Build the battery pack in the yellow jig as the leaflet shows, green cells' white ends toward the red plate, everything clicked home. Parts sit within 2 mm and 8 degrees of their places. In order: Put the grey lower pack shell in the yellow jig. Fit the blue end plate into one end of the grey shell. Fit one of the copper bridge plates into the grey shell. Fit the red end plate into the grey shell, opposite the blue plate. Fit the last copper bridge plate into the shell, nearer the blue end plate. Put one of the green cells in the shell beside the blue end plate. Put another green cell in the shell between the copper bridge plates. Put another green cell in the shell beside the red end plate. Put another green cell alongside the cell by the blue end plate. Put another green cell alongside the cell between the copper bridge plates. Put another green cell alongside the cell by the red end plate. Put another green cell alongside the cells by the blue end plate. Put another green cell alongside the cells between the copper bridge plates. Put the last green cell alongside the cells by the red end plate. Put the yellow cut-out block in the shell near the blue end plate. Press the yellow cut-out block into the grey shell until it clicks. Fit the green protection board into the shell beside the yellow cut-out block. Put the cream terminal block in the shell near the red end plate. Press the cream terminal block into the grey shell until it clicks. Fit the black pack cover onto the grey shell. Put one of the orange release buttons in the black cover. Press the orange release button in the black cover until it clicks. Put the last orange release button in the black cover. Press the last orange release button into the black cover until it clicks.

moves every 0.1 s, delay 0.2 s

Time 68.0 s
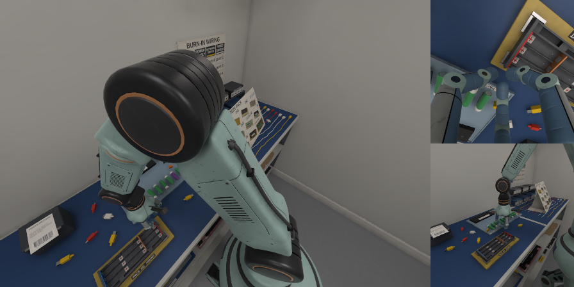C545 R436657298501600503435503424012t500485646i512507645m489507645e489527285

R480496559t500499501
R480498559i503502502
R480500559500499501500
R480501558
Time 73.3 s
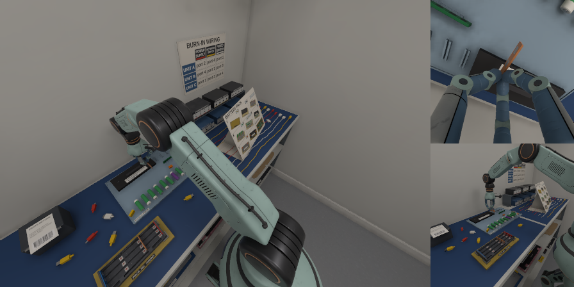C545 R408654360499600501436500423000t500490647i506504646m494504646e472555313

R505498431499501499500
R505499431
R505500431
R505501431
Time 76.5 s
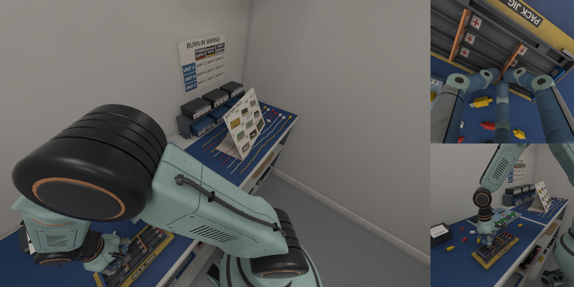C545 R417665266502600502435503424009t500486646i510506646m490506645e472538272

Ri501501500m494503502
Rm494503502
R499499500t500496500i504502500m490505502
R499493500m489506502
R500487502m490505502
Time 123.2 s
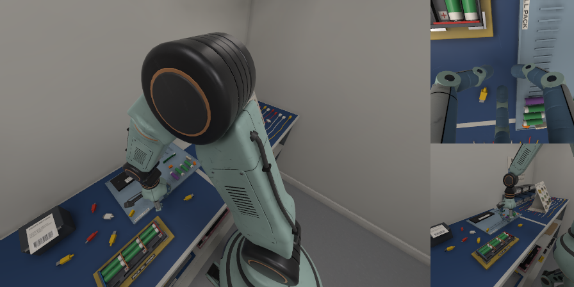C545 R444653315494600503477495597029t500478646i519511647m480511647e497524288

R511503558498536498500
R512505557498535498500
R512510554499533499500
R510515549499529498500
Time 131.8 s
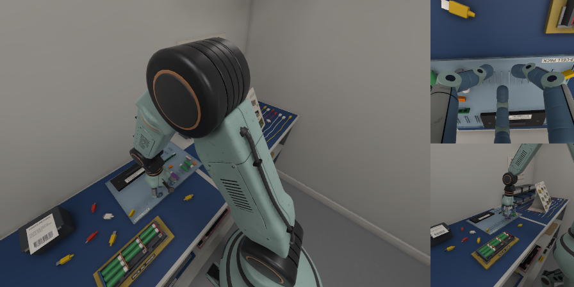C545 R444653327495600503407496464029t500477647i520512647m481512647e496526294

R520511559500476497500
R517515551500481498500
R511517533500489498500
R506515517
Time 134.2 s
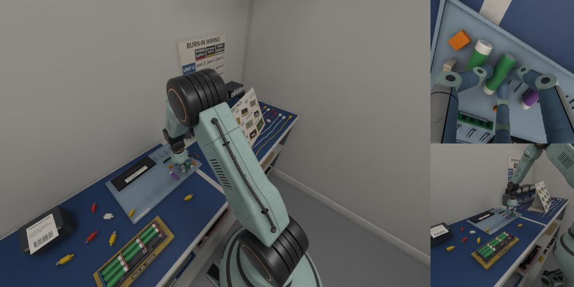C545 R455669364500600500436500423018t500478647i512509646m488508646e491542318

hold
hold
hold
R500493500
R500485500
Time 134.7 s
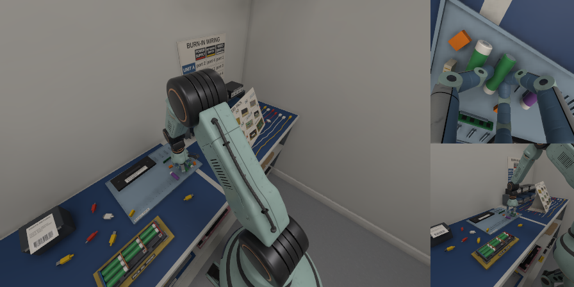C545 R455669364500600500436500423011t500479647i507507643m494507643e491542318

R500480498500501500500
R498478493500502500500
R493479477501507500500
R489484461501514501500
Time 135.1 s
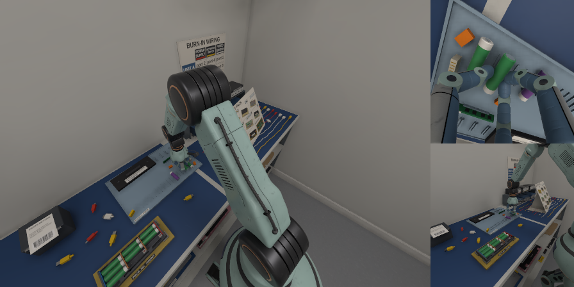C545 R455664364500600500436500423011t500479647i507507643m494507643e493539316

R485488448501522502500
R484492441501529502500
R483495439500532503500
R483497439500532504500
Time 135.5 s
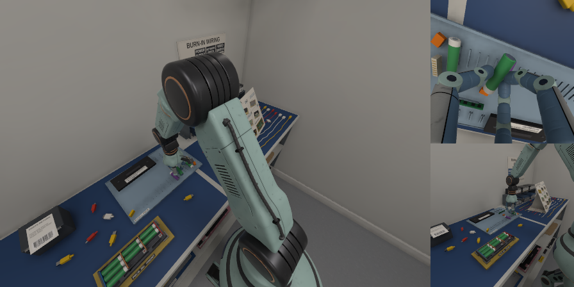C545 R451657348499600502421501438011t500479647i507507643m494507643e495531305

R483499440500531504500
R484499441499530504500
R485500444499529503500
R485501446499528504500
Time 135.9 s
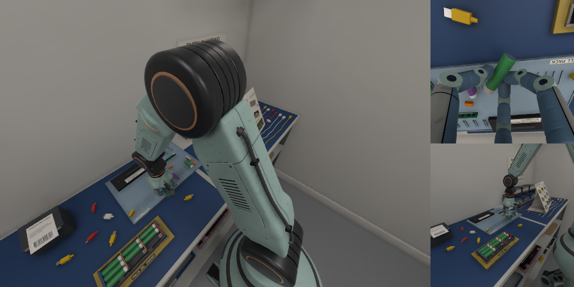C545 R444655321496600506402497482011t500479647i507507643m494507643e495526292

R485501446498528504500
R485502447498527504500
R485503448498527504500
R486504449498526504500
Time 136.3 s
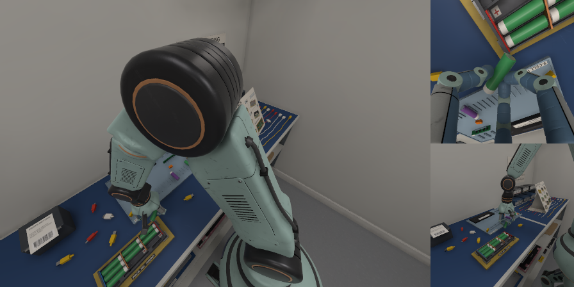C545 R438655298493599508403492525011t500479647i507507643m494507643e494524283

R487506452498521504500
R488509457499515503500
R492511471499509501500
R496511486
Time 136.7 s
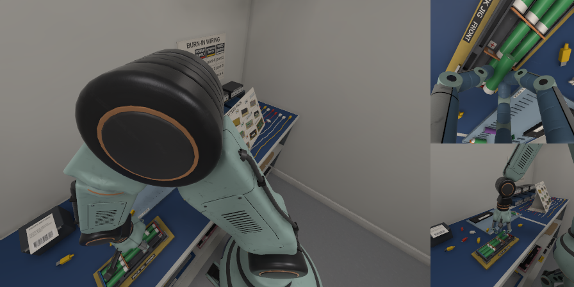C545 R432657275491599509420487559011t500479647i507507643m494507643e489525274

R498507496
hold
R500500500
hold
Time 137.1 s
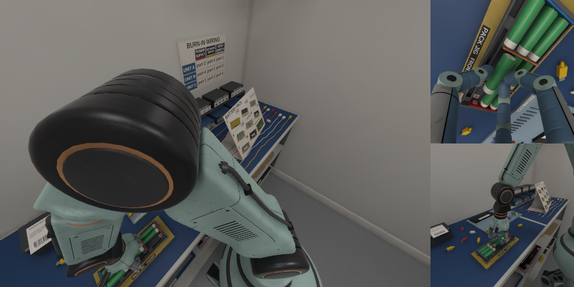C545 R430661267491599510425487565011t500479647i507507643m494507643e484528271

R500501500
R500504500500500501500
R501507500500501501500i493493495
R501509499t500510496i497495498m502495498
R500508499t500504498i505500501m494500501
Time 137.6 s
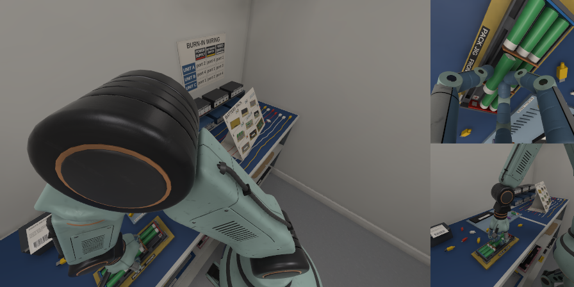C545 R430662267490599509425486565011t500479647i507507643m494507643e484528271

R501504499t500501500i511503503m489503503
R502500499i512503503m488503503
Ri512503503m488503503
Ri509503503m491503503
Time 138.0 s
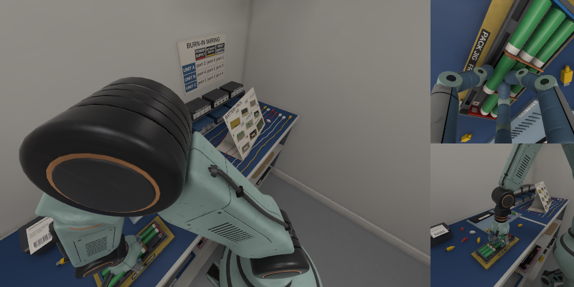C545 R430665267490599510426486566015t500478647i509508644m490508644e482530270

Rt500499500i505502502m496502502
hold
Ri503503501
Ri502503501m498503501
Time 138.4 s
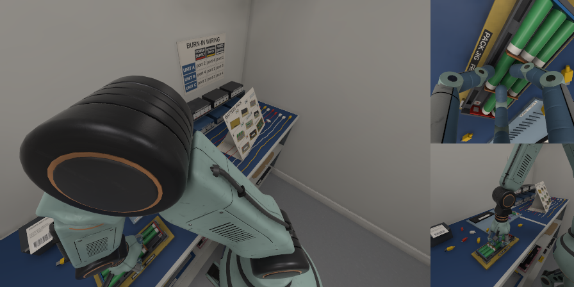C545 R430664267490599510426486565026t500479647i519509646m481509647e482529270

Rm499503501
Ri502504501
R499495500i501504501
R499488501t500499500i502505501m498504501
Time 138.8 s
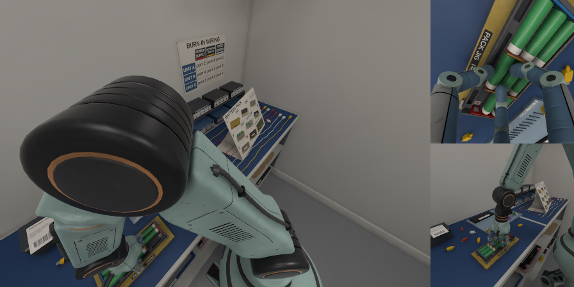C545 R431664267490599510426486565027t500479647i520509647m481510647e482529270

R502483507500499500500i501502500m499501500
R505481516500497500500i499499499m500499499
R509484531501491498500m501499499
R513488544501484497500i499498500
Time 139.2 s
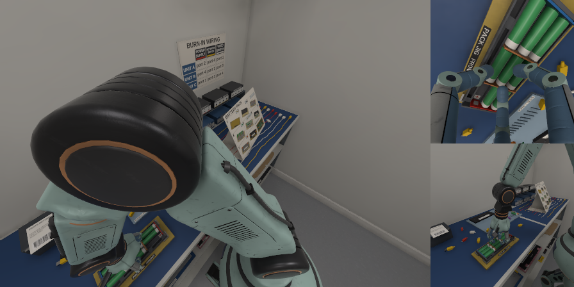C545 R431660268490599509425486565031t500478647i521514647m479513648e486527271

R514491551501479497500
R516494554501475496500
R516497553501474496500
R516498554501474496500
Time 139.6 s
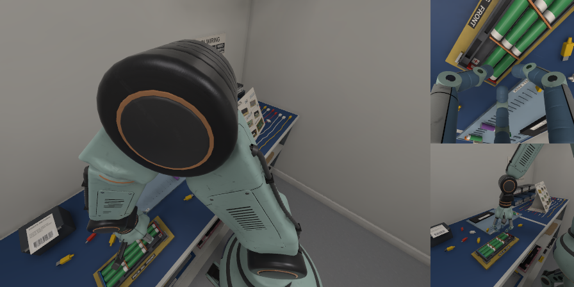C545 R436654285491599508413488547029t500478647i520512647m480512647e494523278

R516498555502473496500
R517499556502473496500
R517500558501473496500
R518501559500471496500
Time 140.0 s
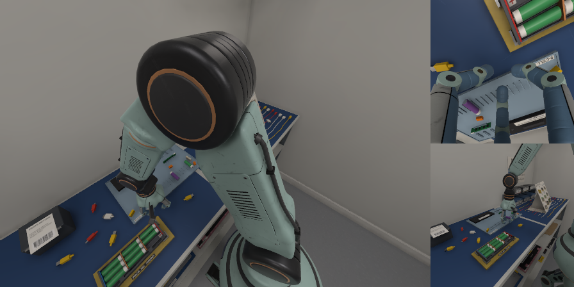C545 R443653309493600505401493509029t500478647i520511647m480512647e498523286

R518502560500471497500
R518504561501471497500
R519505562501470497500
R518507561500470497500
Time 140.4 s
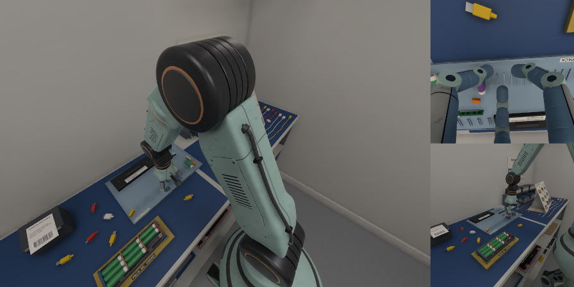C545 R450653334496600502406497467029t500478647i520511647m480512647e498526297

R517511557500474497500
R516514551500479498500
R511516535500487499500
R505515519501495499500
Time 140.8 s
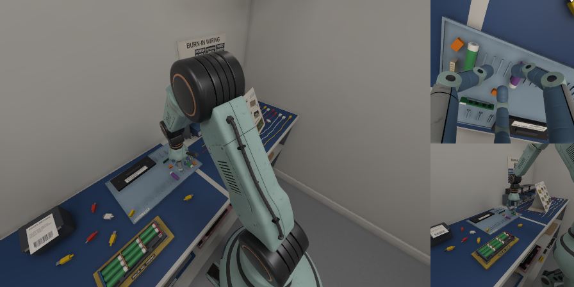C545 R458656360499600500428499430029t500478647i520511647m480512647e497534311

R502510507
hold
hold
hold
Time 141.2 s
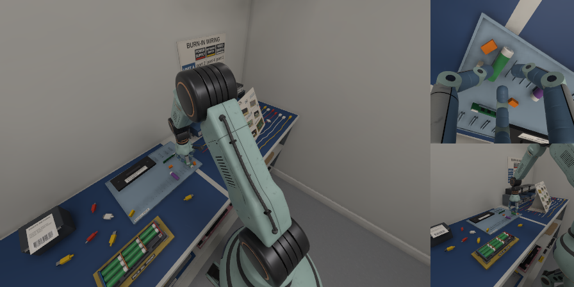C545 R461661370500600499437500422029t500478647i520511647m480512647e496540319

R499507501
R499515501
R500518500
R500515500
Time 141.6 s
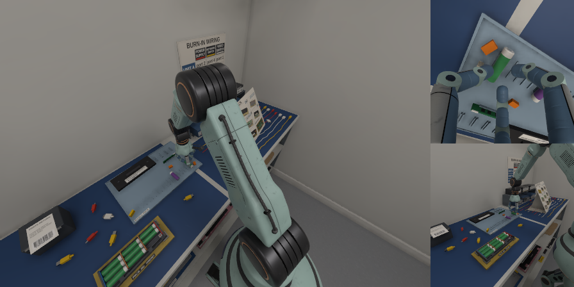C545 R461663371500600500437500423029t500478647i520511647m480512647e495540319

R500509500
hold
hold
Rt500506500i495497500m505497500
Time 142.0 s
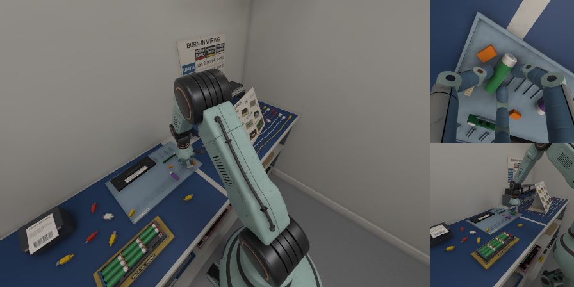C545 R461669371500600500437500423029t500478647i520511647m480512647e493543322

Rm509495500
Rt500501500i494497500m504497500
Ri494496499m505496499
Rt500506498i495496498m504496498
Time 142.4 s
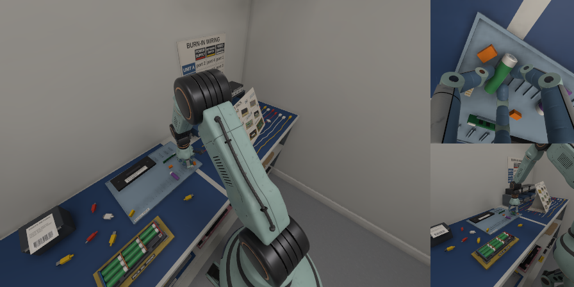C545 R460669371500600500437500423023t500479648i517511648m485510647e493543322

R500501500t500511496i491494495m509493495
Rt500516493i487491491m514491491
Rt500516493i487490491m514490491
hold
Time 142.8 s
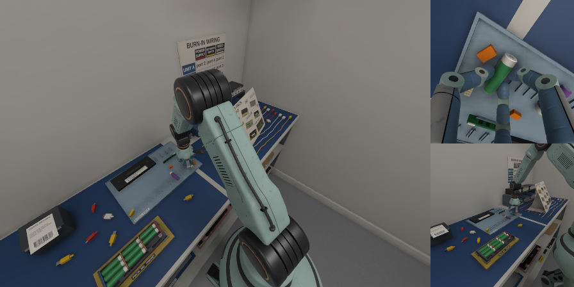C545 R460669371500600500437500423015t500480647i509509645m491509645e493543322

Ri493492495m507491495
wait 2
R500493500
R500485500
R500479497
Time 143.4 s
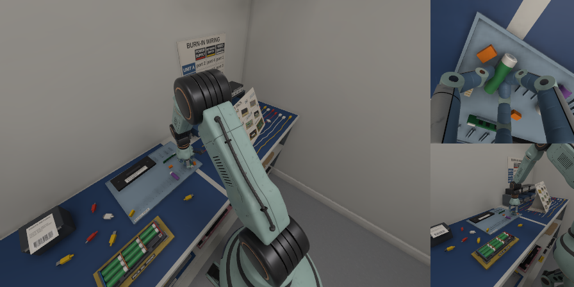C545 R460669371500600500437500423011t500480647i507508643m494508643e493543322

R499478492500499500500
R495479477501492501500
R491483459502484502500
R489488445504476503500
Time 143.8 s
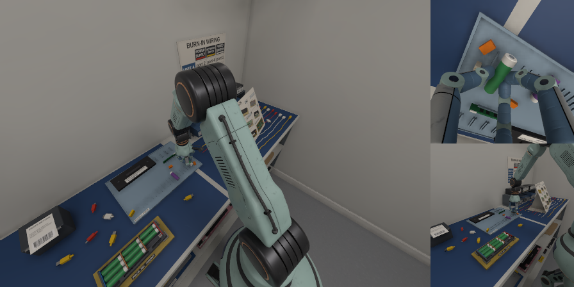C545 R460661369500600500437500422011t500480647i507508643m494508644e496539318

R488492438505469503500
R487495436505466503500
R487498436505466502500
R488499436506466501500
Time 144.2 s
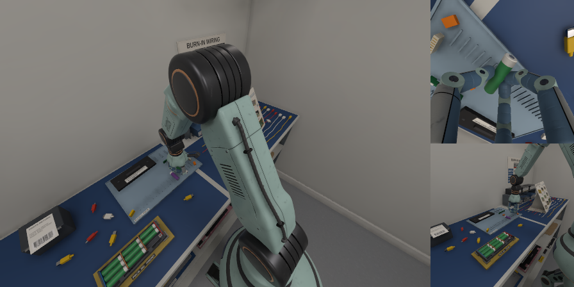C545 R456656347495600506468504405011t500480647i507508643m494508644e499528303

R488499435507466501500
R487500435507467501500
R487502434507467501500
R487504434508467500500
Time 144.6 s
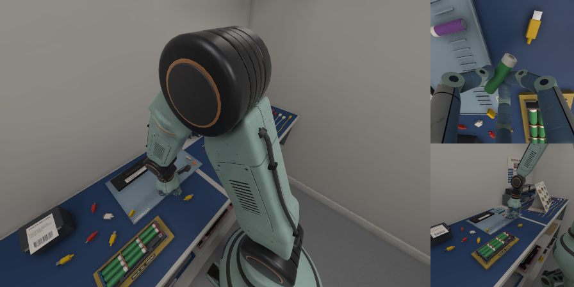C545 R451655319489599512519514403011t500480647i507508643m494508644e502522288

R488506436508468499500
R489509443506475499500
R491511454504483499500
R495512471502491500500
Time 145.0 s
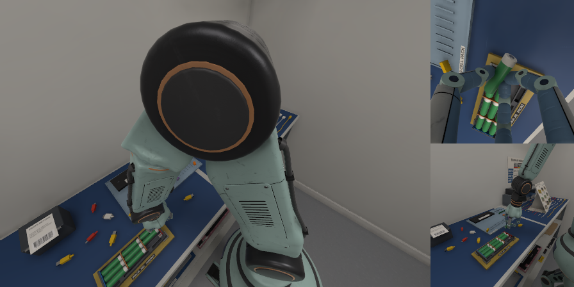C545 R446656291481597518563525426011t500480647i507508643m494508644e501520278

R498511488
R499507497499500500500
hold
hold
